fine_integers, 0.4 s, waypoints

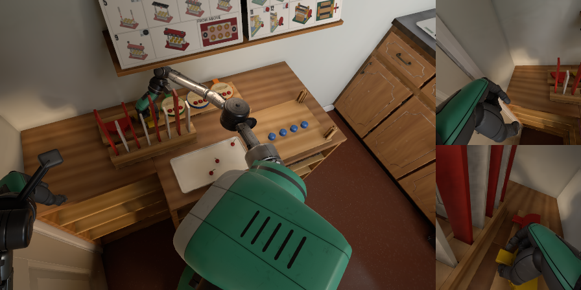R 629 -296 52, -29 20 -93, 57 82 0, 17, tips 15 25 125, 15 70 125, 7 44 65, -10 42 57, -21 41 52. L 499 127 402, 0 -29 -96, -100 0 0, 23, tips 14 -20 124, 15 -73 125, 6 -43 74, -10 -40 66, -22 -39 59. Base. Camera 151 129 923, 18 -48 -86, -87 -49 9
62851,-29566,5200,-8390,-26614,-1521,1725,1488,2461,12452,1521,6969,12514,678,4403,6487,-979,4186,5732,-2138,4096,5230,49875,12652,40211,20648,-20623,3068,2270,1447,-2047,12425,1481,-7298,12526,650,-4336,7368,-971,-4038,6576,-2158,-3924,5923,0,0,0

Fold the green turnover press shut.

63262,-32027,7668,-8655,-27449,-1208,2214,1494,2063,12454,1526,7245,12512,578,4343,7298,-977,4083,6352,-2052,3798,5623,49869,12664,40219,20649,-20624,3072,2279,1456,-2026,12427,1478,-7302,12521,646,-4347,7390,-975,-3995,6528,-2140,-3933,5918,3,-9,0
